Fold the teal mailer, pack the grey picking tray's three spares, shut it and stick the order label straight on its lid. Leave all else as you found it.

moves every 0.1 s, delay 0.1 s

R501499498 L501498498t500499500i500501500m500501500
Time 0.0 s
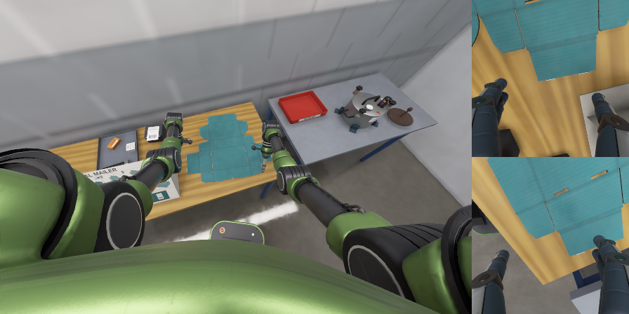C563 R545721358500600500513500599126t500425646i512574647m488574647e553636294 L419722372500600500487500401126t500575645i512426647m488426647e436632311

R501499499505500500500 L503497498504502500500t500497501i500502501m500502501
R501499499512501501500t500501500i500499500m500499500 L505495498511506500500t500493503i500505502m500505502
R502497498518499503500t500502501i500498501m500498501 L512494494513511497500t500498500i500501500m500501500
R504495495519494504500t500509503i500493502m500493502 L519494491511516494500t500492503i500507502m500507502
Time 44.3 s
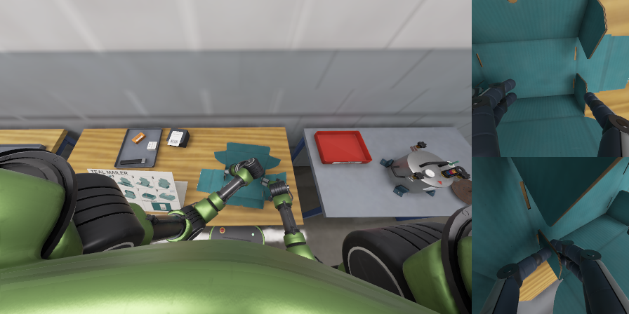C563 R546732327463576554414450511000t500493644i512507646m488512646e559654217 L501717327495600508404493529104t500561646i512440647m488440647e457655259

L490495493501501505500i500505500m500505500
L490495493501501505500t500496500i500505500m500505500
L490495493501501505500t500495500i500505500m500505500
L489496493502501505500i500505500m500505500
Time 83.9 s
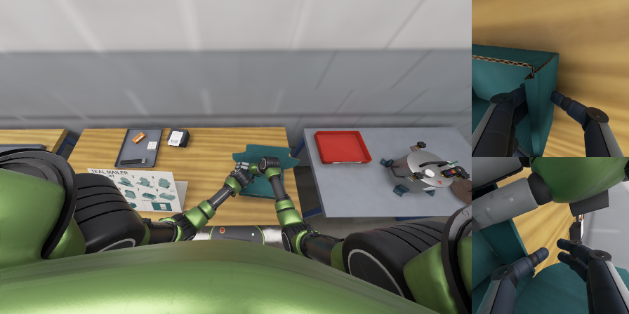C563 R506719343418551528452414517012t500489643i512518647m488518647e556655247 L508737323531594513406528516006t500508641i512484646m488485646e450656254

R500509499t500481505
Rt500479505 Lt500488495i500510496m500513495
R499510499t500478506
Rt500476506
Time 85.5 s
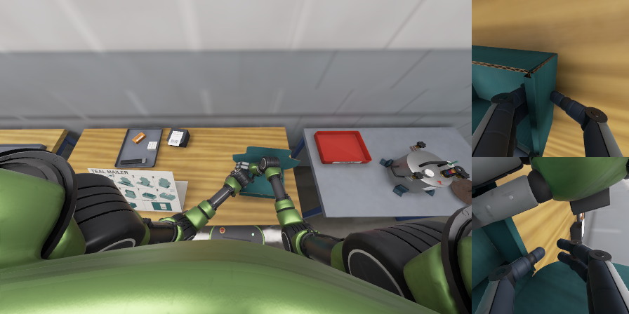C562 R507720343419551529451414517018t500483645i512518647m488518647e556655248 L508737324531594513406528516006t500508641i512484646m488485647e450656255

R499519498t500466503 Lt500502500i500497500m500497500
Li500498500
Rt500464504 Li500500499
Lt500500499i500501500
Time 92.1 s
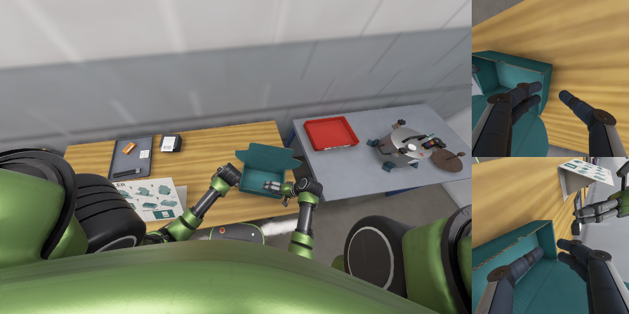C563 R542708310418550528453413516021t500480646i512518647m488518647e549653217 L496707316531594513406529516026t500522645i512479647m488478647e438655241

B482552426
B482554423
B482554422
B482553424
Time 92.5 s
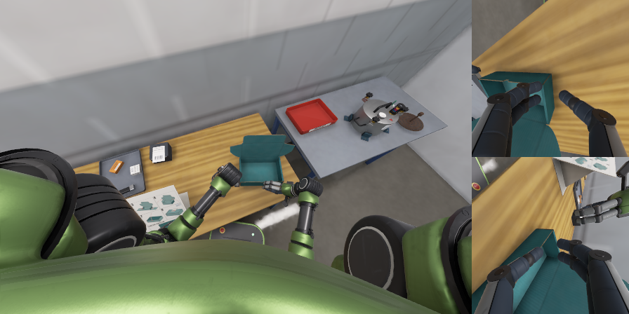C563 R543708310418550528453413516021t500480646i512518647m488518647e550653218 L496707316531594513406529516026t500522645i512479647m488478647e439655242

B483550428
B484547433
B485542440
L501500501 B487535450
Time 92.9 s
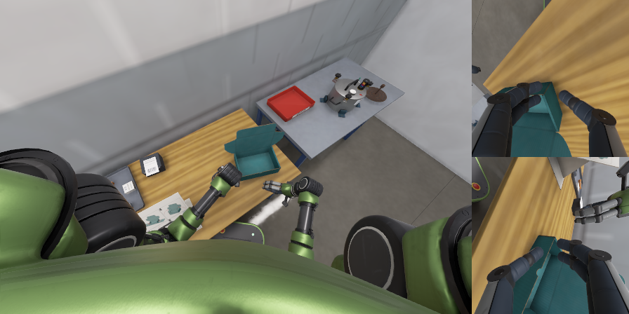C563 R543708310418550528453413516021t500480646i512518647m488518647e551653218 L497707316531594513406529516026t500522645i512479647m488478647e440655242

B490527460
B493519471
B495511483
hold
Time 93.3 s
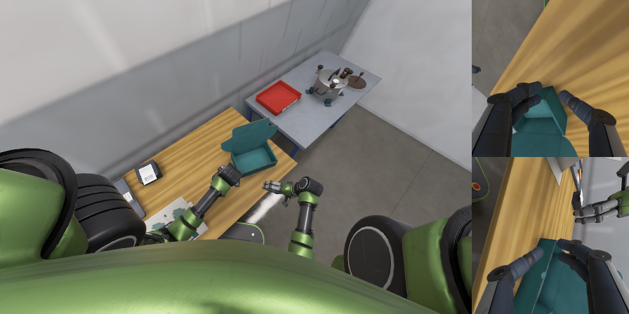C563 R544708310418550528453413516021t500480646i512518647m488518647e551653217 L497707316531594513406529516026t500522645i512479647m488478647e440655242

hold
hold
hold
hold
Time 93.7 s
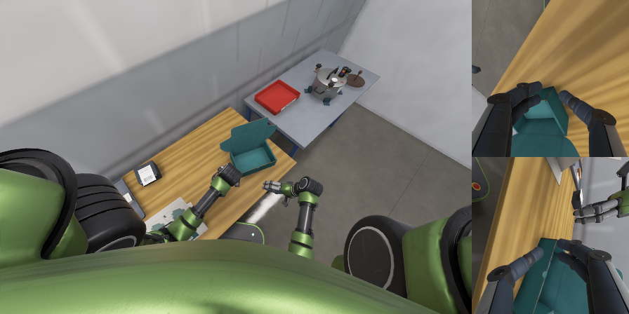C563 R542708310418550528453413516021t500480646i512518647m488518647e549653217 L496707316531594513406529516026t500522645i512479647m488478647e438655241

hold
R499501499 L499501499
R500507499e500507500 L500507499e500507500
R500515499e500516500 L500515499e500516500
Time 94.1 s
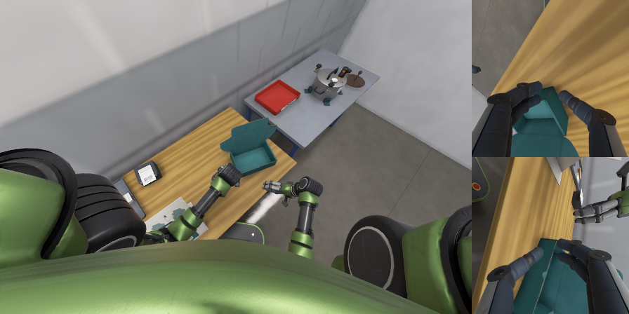C563 R543709310418550528453413516021t500480646i512518647m488518647e550653217 L497708316531594513406529516026t500522645i512479647m488478647e439655241

R500521499e500522500 L500521499e500523500
R500520500e500522500 L500520499e500522500
R500514500e500515500 L500514500e500515500
hold
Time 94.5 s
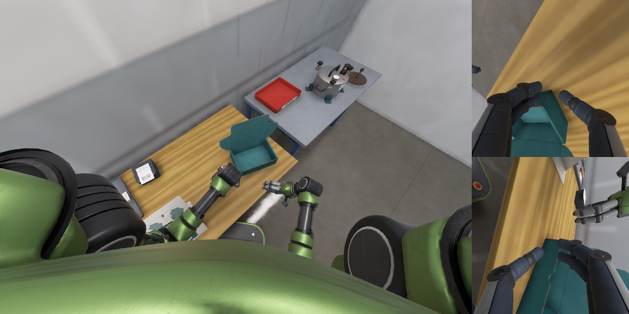C563 R543708310418550528453413516021t500480646i512518647m488518647e550653217 L496707316531594513406529516026t500522645i512479647m488478647e439655241

hold
hold
L480496509501493504500t500501500i500499500
L461492519502486507500m500499500
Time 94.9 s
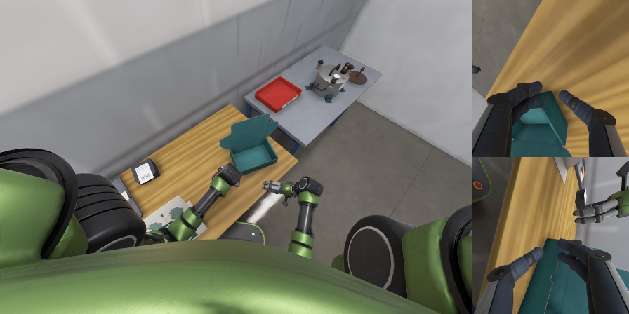C563 R543708310418550528453413516021t500480646i512518647m488518647e550653217 L495707317530594513405528515027t500522645i512479647m488478647e439655241

L445489526503480509500
R499499499 L440488526503478509500t500502500i500498500
L437488523502477508500t500501500m500499500
L435488520501477507500t500501500
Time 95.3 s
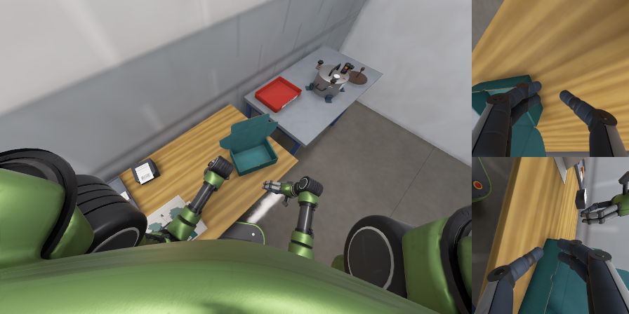C563 R543708310418550528453413516021t500480646i512518647m488518647e550653217 L476704325517596521402519493030t500524645i512477647m488477647e442655240

L434487517501476505500
R500500499 L433487514501476504500t500501500m500499500
L432487509502475502500
L431488505502475501500
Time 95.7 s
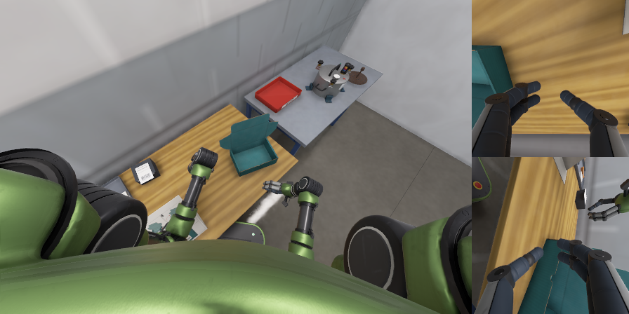C563 R543708310418550528453413516021t500480646i512518647m488518647e550653217 L454700331507597525407515467031t500525645i512477647m488477647e445655240

L430488500502475500500
L431489496502475500500t500501500i500499500m500499500
L431489490502476500500
L432489486502476500500
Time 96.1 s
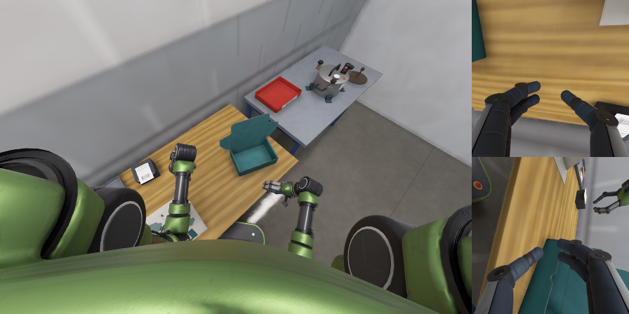C563 R543708310418550528453413516021t500480646i512518647m488518647e550653217 L431696331500596528420517443032t500525645i512476647m488476647e448655240

L433488482502476500500
L434488478503476499500
L436488473503476499500
L438489468503476500500
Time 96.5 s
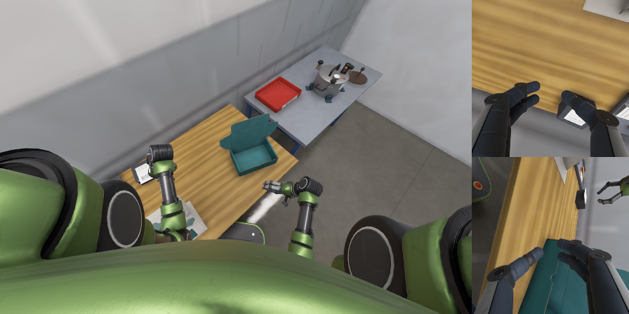C563 R543708310418550528453413516021t500480646i512518647m488518647e550653217 L409692325494595530439520424033t500526645i512476647m488476647e451655242

L440489463503476500500
L442490460503476500500t500501500i500499500m500499500
L445491457503476500500
L447493455503476500500
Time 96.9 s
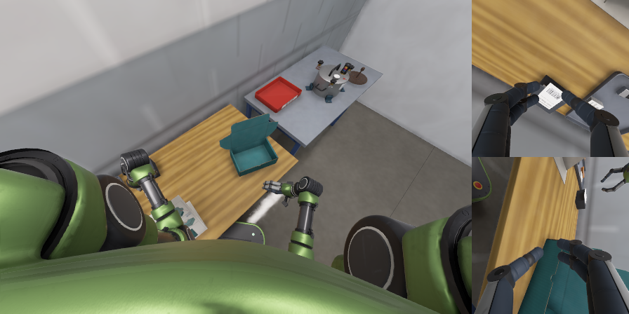C563 R543708310418550528453413516021t500480646i512518647m488518647e550653217 L389689312486594531461524411034t500526646i512475647m488475647e453655244

L449495451503476499500
L451497449503476499500i500499500
L454500447503476498500
L456503446503475498500t500501500m500499500
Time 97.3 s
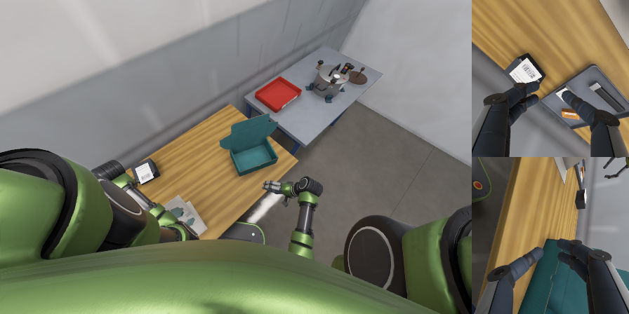C563 R543708310418550528453413516021t500480646i512518647m488518647e550653217 L373688296480593530487528405035t500527646i512474647m488475647e453656248

L458507446503475497500
L460512448503476496500t500501500i500499500
L461517451503477494500
L462523455504477493500t500501500i500499500m500499500
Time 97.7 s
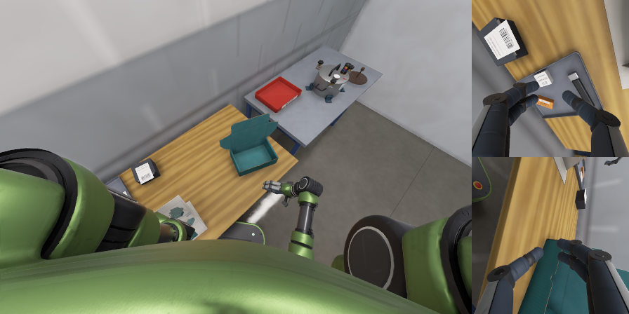C563 R543708310418550528453413516021t500480646i512518647m488518647e550653217 L359691279476593528515532406037t500528646i512474647m488474647e447656252

L463529462504478491500
L465534469505479489500t500501500i500499500m500498500
L468536475506480488500t500501500
L472536479506481487500t500501500i500498500
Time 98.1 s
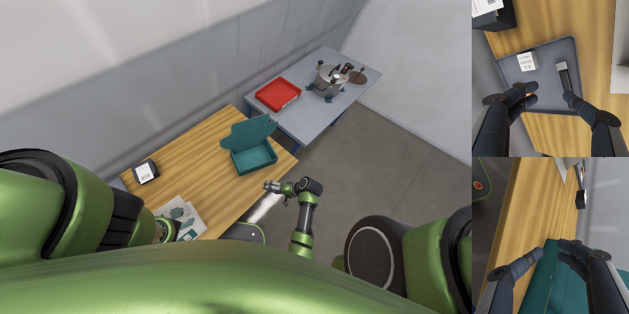C563 R543708310418550528453413516021t500480646i512518647m488518647e550653217 L347702268481594528541533415039t500529646i512473647m488472647e434655254

L474536481506481486500
L477533483505482487500
L484523488504487491500
L492512494502493495500
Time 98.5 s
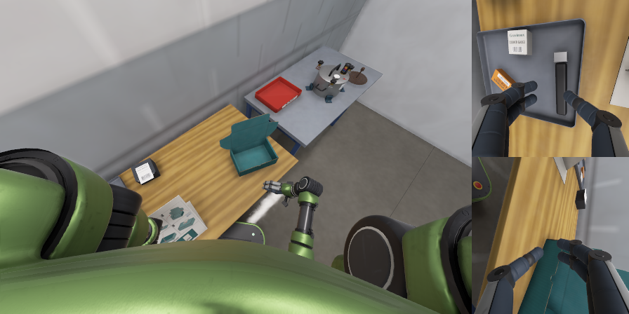C563 R543708310418550528453413516021t500480646i512518647m488518647e551653217 L339714263489594531562531428040t500529646i512471647m488472647e420651253

hold
hold
hold
hold
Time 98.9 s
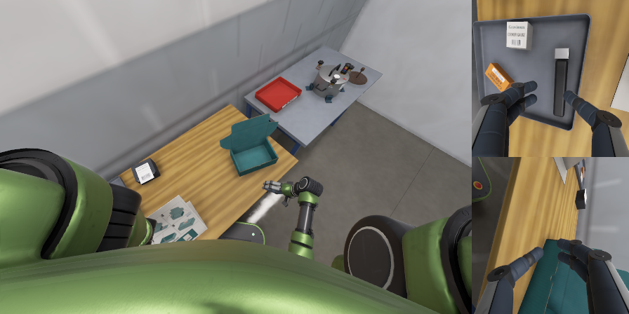C563 R543708310418550528453413516021t500480646i512518647m488518647e550653217 L338715263490595531564530429040t500529646i512471647m488472647e418651253

hold
L501499499
hold
hold
L501513502499500493500t500499500i500501500m500501500
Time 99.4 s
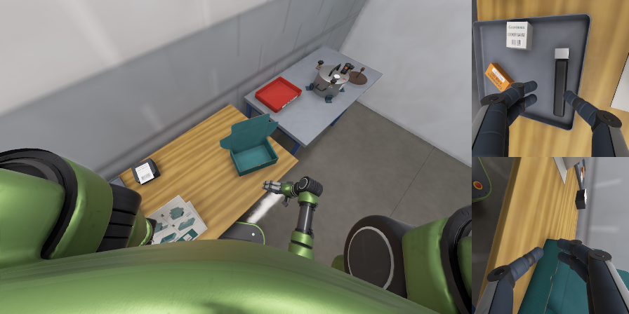C563 R543708310418550528453413516021t500480646i512518647m488518647e550653217 L338715263490595531564530429040t500529646i512471647m488472647e418651253

L500528504497499485500i500502499m500502499
L498537504497498481500t500496499i500504499m500504499
L498537503497498483500t500498500i500503500m500502500
L500534501498498489500t500497499i500503499m500503499
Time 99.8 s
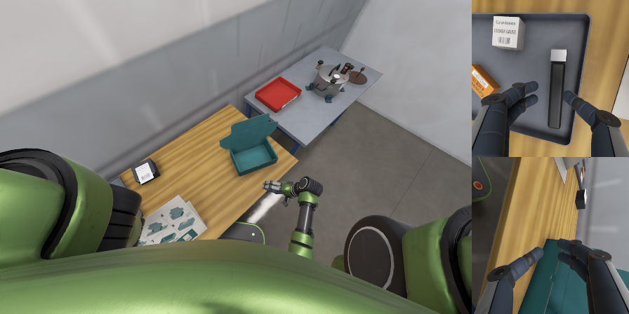C563 R543708310418550528453413516021t500480646i512518647m488518647e550653217 L338725264507596528569516430035t500527645i512474646m488475646e405645254

L502530500t500500501i500501500m500500501
L503520499m500499500
L502511499500500500500t500501501i500499501
hold
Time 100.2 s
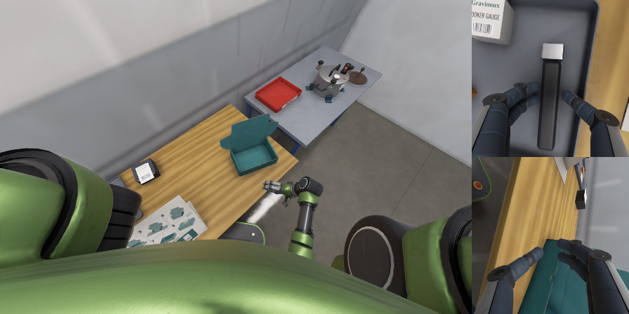C563 R543708310418550528453413516021t500480646i512518647m488518647e550653217 L338733264511596527571512430035t500526646i512475646m488474647e397641255

Lt500495500i500504500m500505500
Li500506500
Lt500495500m500505500
Lt500498500i500501500m500505500
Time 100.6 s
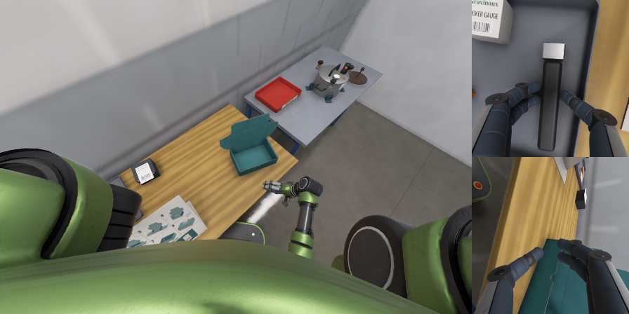C563 R543708310418550528453413516021t500480646i512518647m488518647e550653217 L338733264512596527571511430028t500523646i512478647m488478647e397640255

Lt500497499i500503499m500502499
Lt500492498i500506498m500505498
Lt500487496i500510497m500508497
L501501500t500487496i500511497m500509497
Lm500509497
Lm500510497
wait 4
L500484500501501505500
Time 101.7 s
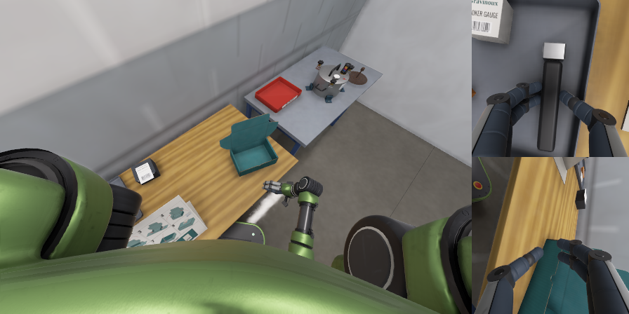C563 R543708310418550528453413516021t500480646i512518647m488518647e550653217 L338733264511596527570511430025t500521645i512479647m488479646e397640255

L500467500502502510500
L502452501502504515500t500490497i500509497m500508498
L505447502502505518500t500491497i500508497m500507498
L512448509503505521500t500490497i500509497m500508498
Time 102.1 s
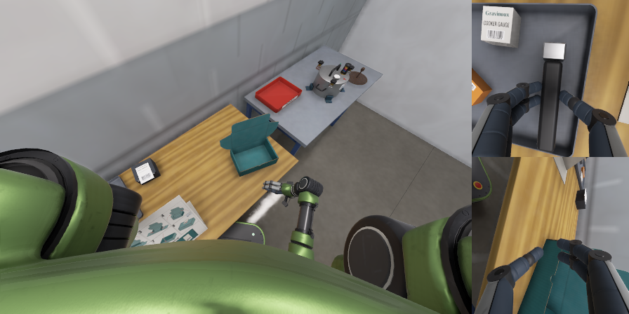C563 R543708310418550528453413516021t500480646i512518647m488518647e551653217 L338723264501596528567520428025t500521645i512479647m488479646e412648254

L520450519504505522500t500489496i500510497m500509497
L528452529506505521500t500488496
L534452534507505520500
L538453536508506517500i500511497
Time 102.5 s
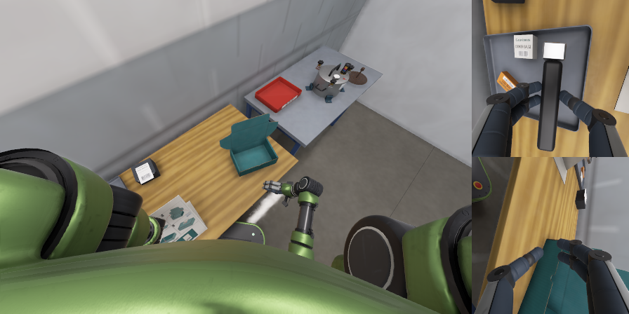C563 R543708310418550528453413516021t500480646i512518647m488518647e550653217 L343707271480592533555539426025t500521645i512479646m488479646e433654254

L541455537509506515500
L541459539509506512500
L541464543509506510500
L540469547509506508500
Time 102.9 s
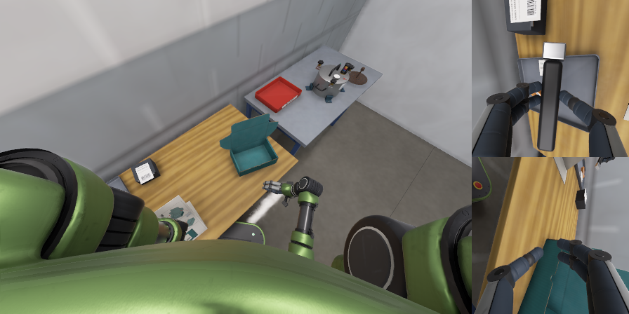C563 R543708310418550528453413516021t500480646i512518647m488518647e550653217 L356692284467584543543554427025t500521645i512479646m488479646e449656251

L540474549508506505500
L541479551508507503500
L543483551507507502500
L544486550507507501500
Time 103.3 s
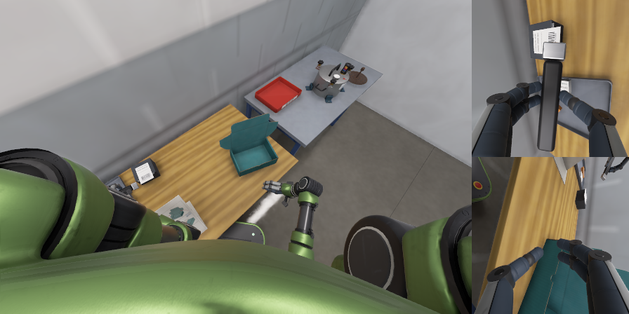C563 R543708310418550528453413516021t500480646i512518647m488518647e550653217 L369683301465578553534563430025t500521645i512479646m488479646e457655247

L546488549506508500500
L549491547506508498500
L551493546505508497500
L554496543504507496500
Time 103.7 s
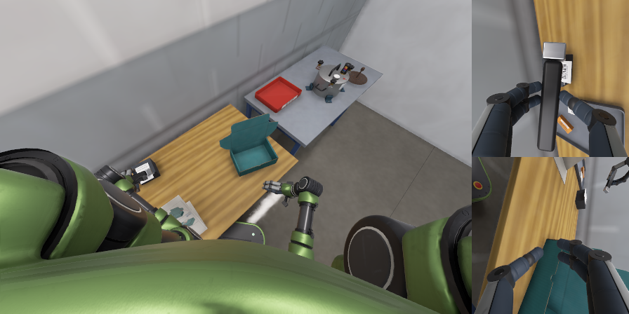C563 R543708310418550528453413516021t500480646i512518647m488518647e550653217 L385680317470574560528567431025t500521645i512479646m488479646e458655242

L556498540503507496500
L559501536502507496500
L561502532502508495500
L562503529501508495500
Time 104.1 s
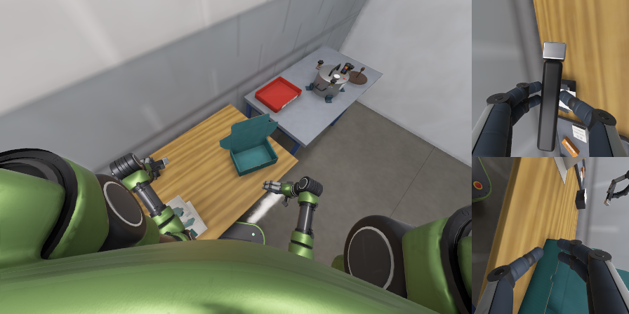C563 R543708310418550528453413516021t500480646i512518647m488518647e550653217 L404679331478573564526568431025t500521645i512479646m488479646e456655238

L563504526500508495500
L565506523500507495500
L566507519499507495500
L567508515498507495500
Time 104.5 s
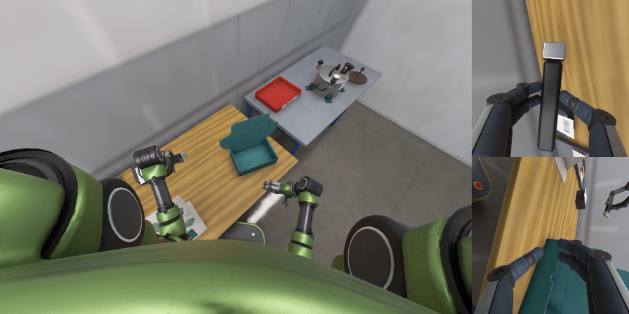C563 R543708310418550528453413516021t500480646i512518647m488518647e550653217 L425680340487574566523567430025t500521645i512479646m488479646e452655237

L568509511498507495500
L568510508497507495500
L569511506497506495500
L569512504496506495500
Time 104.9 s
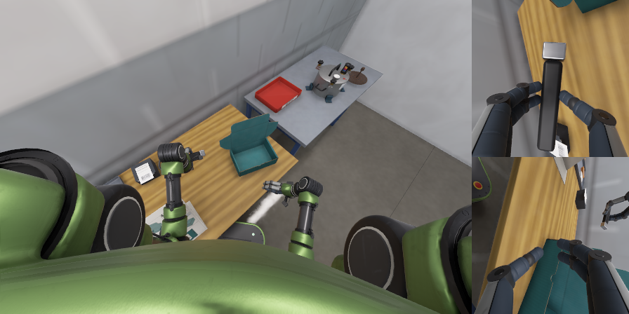C563 R543708310418550528453413516021t500480646i512518647m488518647e550653217 L448683343495576565521564426025t500521645i512479646m488479646e448655238

L568513502496506495500
L568514501495506495500
L568516500495505495500
L568517501494504495500
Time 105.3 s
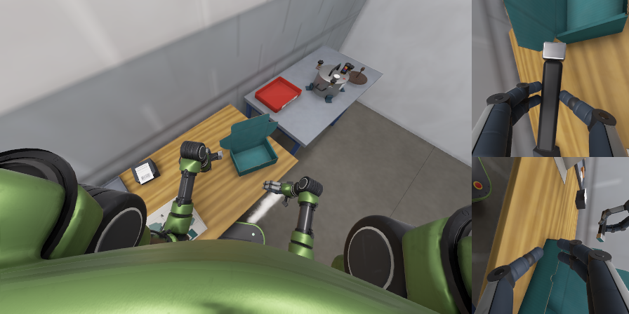C563 R543708310418550528453413516021t500480646i512518647m488518647e550653217 L471688344503579561520559422025t500521645i512479646m488479646e446656244

L567519502494503496500
L567519507494502496500
L566520513494501496500
L563519521493499495500
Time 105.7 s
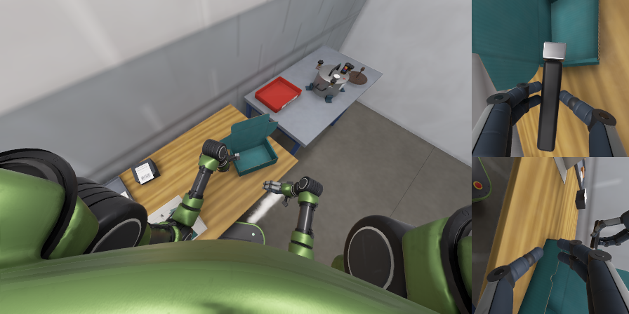C563 R543708310418550528453413516021t500480646i512518647m488518647e550653217 L494694345508583555520553418025t500521645i512479646m488479646e450656255

L558518531493497495500
L555516538493496494500
L553514542494495494500
L552515541494494495500
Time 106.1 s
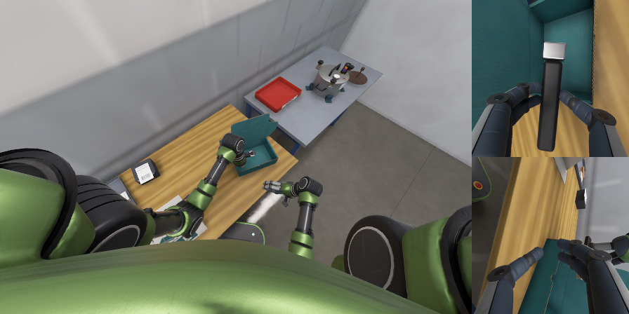C563 R543708310418550528453413516021t500480646i512518647m488518647e550653217 L513701355511586549525545415025t500521645i512479646m488479646e460653271

L548519537494494495500
L538520528495495496500
L523514516
hold
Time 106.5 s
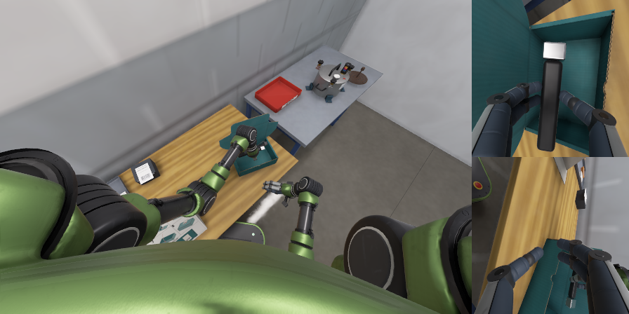C563 R543708309418550528453413516021t500480646i512518647m488518647e549653216 L529707366512589544533538414025t500521645i512479646m488479646e470646285

hold
L499499500
hold
L499501500
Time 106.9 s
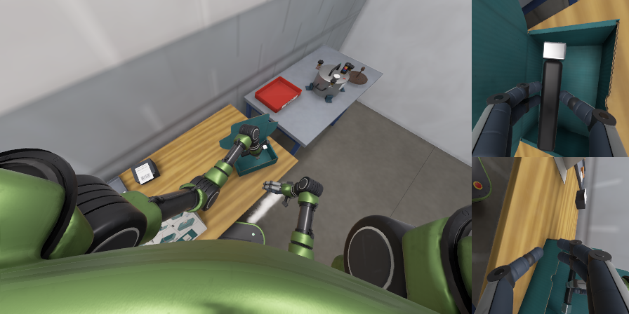C563 R543708309418550528453413516021t500480646i512518647m488518647e550653217 L530708368513589544534538414025t500521645i512479646m488479646e470646286

L499520502
L498541504
L494553513
L491552522
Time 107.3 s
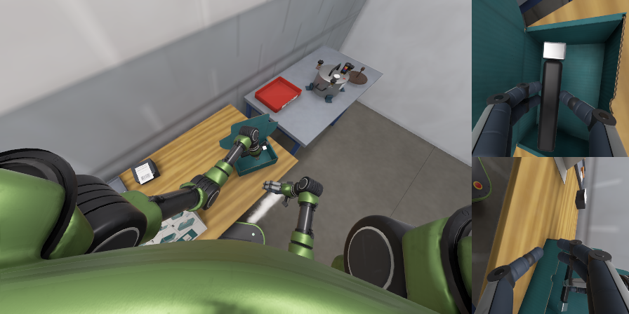C563 R543708310418550528453413516021t500480646i512518647m488518647e549653217 L530716369513589544533538414025t500521645i512479646m488479646e472644289

L491543521
L493534513t500490497i500509497m500508498
L496522504t500496499i500503499m500503499
Lt500501500i500499500m500499500
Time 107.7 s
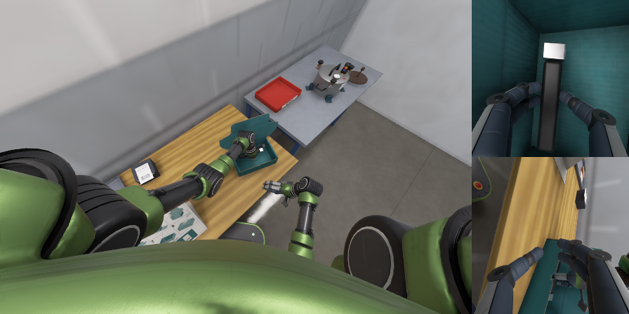C563 R543708309418550528453413516021t500480646i512518647m488518647e549653216 L528731375513589544534538414025t500521645i512479646m488479646e475638298

Lt500502500i500498500m500498500
Lt500504500i500498500m500498500
hold
Lt500504501
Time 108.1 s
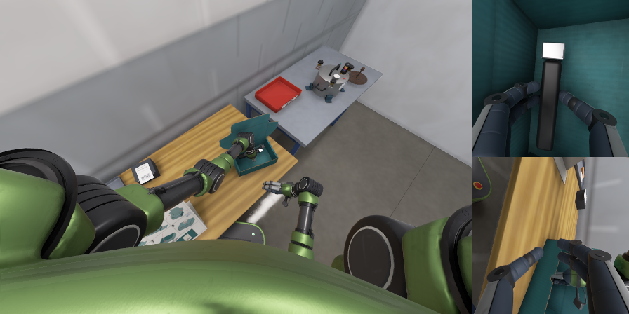C563 R543708310418550528453413516021t500480646i512518647m488518647e550653217 L528732376513589544534538414029t500521644i512475647m488476647e476637300

hold
Lt500505502
hold
Lt500506502
Lt500506502
Lt500507502
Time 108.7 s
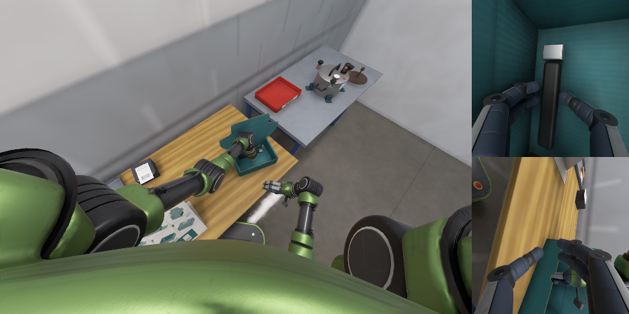C563 R543708310418550528453413516021t500480646i512518647m488518647e550653217 L528732376513589544534538414030t500523644i512475647m488476647e476637299

hold
Lt500507502
Lt500507502
Lt500508502
L499494496
L499476491
L500457485t500507501
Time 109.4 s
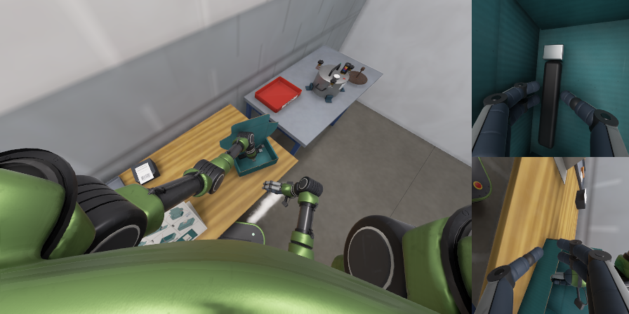C563 R543708309418550528453413516021t500480646i512518647m488518647e549653217 L528730375513589543534537414036t500529646i512475647m488477646e474639297

L497444474t500499500m500499500
L491440466501501501500t500497499i500499500m500498500
L476443467506503502500
L462447474511505503500t500499499i500498500m500497500
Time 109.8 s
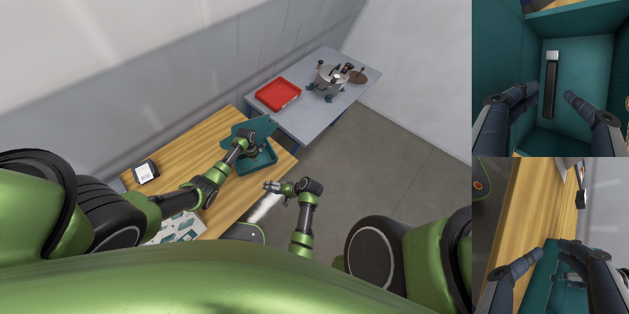C563 R543708309418550528453413516021t500480646i512518647m488518647e549653217 L525712366513588545532539414036t500528646i512475647m488475646e467648283

L451451479514506505500m500498500
L446453482516507506500t500502500i500497500m500498500
L444454481516506507500i500498500
L445454479516505508500t500502500i500498500m500498500
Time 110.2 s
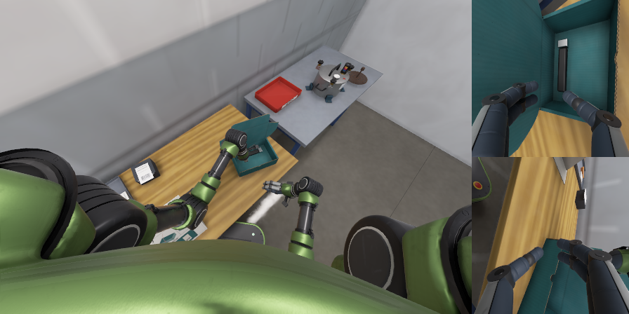C563 R543708310418550528453413516021t500480646i512518647m488518647e550653217 L509696360512580558523555420039t500529645i512472647m488473646e457654267

L445454478515504509500
L446454477514503510500t500502500i500498500m500497500
L445455480513502511500
L444457485512500513500t500503500i500497500m500497500
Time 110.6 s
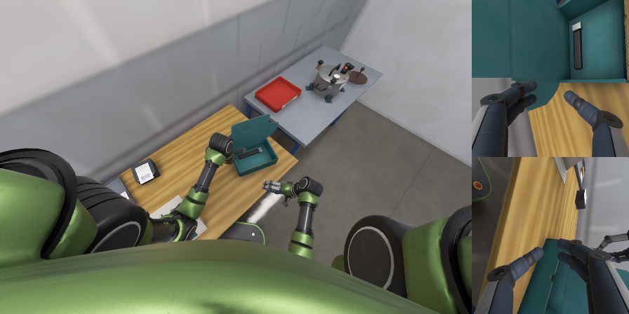C563 R543708310418550528453413516021t500480646i512518647m488518647e550653217 L491681354508571570513569429043t500531645i512471647m488470647e449656254

L441463495510497516500
L440471507507494518500t500503500i500497500m500497500
L442483524504491520500
L447494538501489520500t500503500i500497500m500497500
